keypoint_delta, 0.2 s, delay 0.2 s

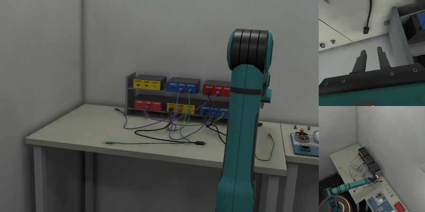R 460 448 1815, 21 66 73, -96 -1 29, 29. Camera 565, 1 25 97, 100 -4 0

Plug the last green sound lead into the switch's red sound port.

R513522507502496502502497503
